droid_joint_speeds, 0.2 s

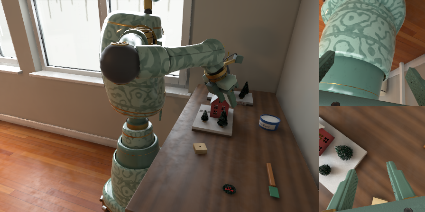R joints 102 93 -97 138 -118 68 -5, 394 -309 1037, 45 29 -84, 56 -83 1, 46. L joints -42 17 14 93 -135 78 -149, 45 292 626, -1 -58 -82, 100 0 -1, 110. Torso joints 340. Base. Camera 203 -1008 1323, -7 91 -41, 100 9 1

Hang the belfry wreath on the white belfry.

[0.13, 0.56, -0.57, -0.13, -0.27, -0.36, 0.07, 0.56, 0.00, 0.00, 0.00, 0.00, 0.00, 0.00, 0.00, 0.00, 0.000, 0.000, 0.000, 0.00]
